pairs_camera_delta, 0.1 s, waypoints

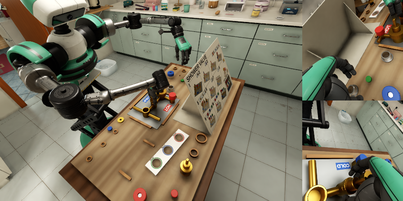R 12 -8 771, 8 71 70, -25 -66 70, 44, tips 15 17 124, 24 76 125, 7 76 125, -10 40 66, -22 39 59. L 183 -245 898, 9 72 69, -42 -60 68, 47, tips 15 -15 124, 23 -77 125, 6 -78 125, -10 -40 66, -21 -39 59. Base. Camera 604, -8 -72 -69

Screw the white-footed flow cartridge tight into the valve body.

R: position x=+0 y=+1 z=+0 rotation rx=-0.3 ry=+0.4 rz=+0.2 grip=+1 thumb thumb_x=-1 thumb_y=-1 thumb_z=+0 ring ring_x=+0 ring_y=+0 ring_z=+0 little little_x=+0 little_y=+0 little_z=+0 | L: position x=-1 y=+0 z=-1 grip=+1 thumb thumb_x=+0 thumb_y=+0 thumb_z=+0 index index_x=+0 index_y=+0 index_z=+0 middle middle_x=+0 middle_y=+0 middle_z=+0 ring ring_x=+0 ring_y=+0 ring_z=+0 little little_x=+0 little_y=+0 little_z=+0 | base forward=+0 left=+0 turn_left=+0.0
